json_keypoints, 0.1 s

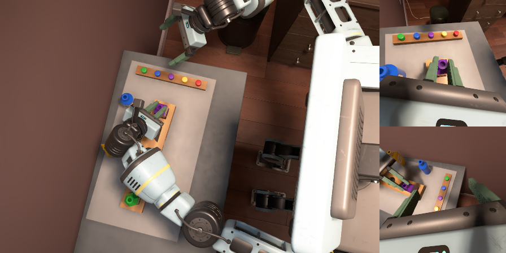R 595 -295 207, 64 30 -70, 42 -91 0, 110. L 598 -119 114, -30 -68 -67, -91 40 0, 20. Base. Camera 453 90 1076, 4 -17 -98, -98 -19 -1
{"right": {"points": [517.9, -331.1, 291.4, 567.6, -236.4, 206.5, 622.7, -354.1, 207.0]}, "left": {"points": [634.1, -37.5, 193.9, 579.7, -110.8, 113.5, 616.4, -127.1, 113.5]}, "base": [0.0, 0.0, 0.000]}

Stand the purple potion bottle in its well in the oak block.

{"right": {"points": [517.8, -331.1, 291.4, 567.4, -236.4, 206.6, 622.6, -354.1, 207.1]}, "left": {"points": [633.7, -37.1, 194.3, 588.7, -114.7, 113.9, 607.2, -122.7, 113.9]}, "base": [-0.2, -0.1, 0.000]}
